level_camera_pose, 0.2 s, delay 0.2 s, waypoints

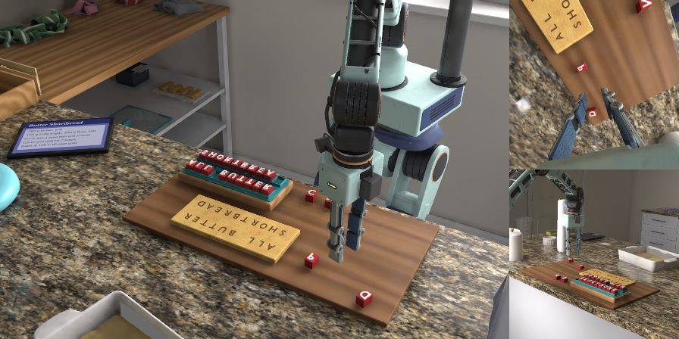R 147 694 808, 0 100 1, 72 -1 69, 34. Base. Camera 785, -1 55 83, 100 2 0
R537674452500600501572499569034 B500500500

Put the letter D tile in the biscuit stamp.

R544681437500600500576500565035
